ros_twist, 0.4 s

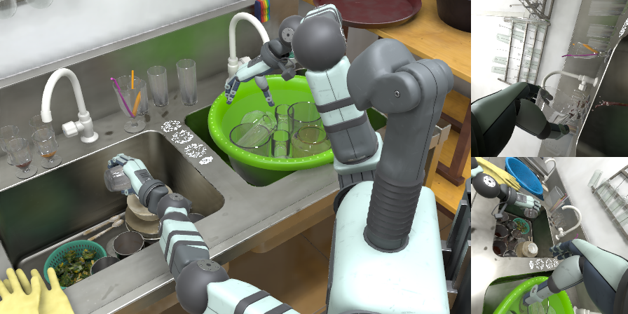R 342 -446 526, 0 0 -100, 100 0 0, 81, tips 13 -10 103, 18 89 104, 3 90 105, -11 90 102. L 627 -290 385, 78 -27 -57, -33 60 -73, 51, tips 13 -7 104, 17 -71 105, 3 -70 105, -11 -70 102. Camera 161 598 1257, 16 -75 -65, -98 -18 -3

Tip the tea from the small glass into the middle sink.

right_twist: {linear: {x: 0.000, y: 0.000, z: 0.000}, angular: {x: 0.00, y: 0.00, z: 0.00}}
right_gripper: {position: 0.081}
right_thumb: {thumb_x: 0.000, thumb_y: 0.000, thumb_z: 0.000}
right_index: {index_x: 0.000, index_y: 0.000, index_z: 0.000}
right_middle: {middle_x: 0.000, middle_y: 0.000, middle_z: 0.000}
right_ring: {ring_x: 0.000, ring_y: 0.000, ring_z: 0.000}
left_twist: {linear: {x: -0.010, y: -0.009, z: 0.006}, angular: {x: 0.24, y: -0.26, z: 0.01}}
left_gripper: {position: 0.036}
left_thumb: {thumb_x: 0.000, thumb_y: 0.000, thumb_z: 0.000}
left_index: {index_x: 0.000, index_y: 0.000, index_z: 0.000}
left_middle: {middle_x: 0.000, middle_y: 0.000, middle_z: 0.000}
left_ring: {ring_x: 0.000, ring_y: 0.000, ring_z: 0.000}
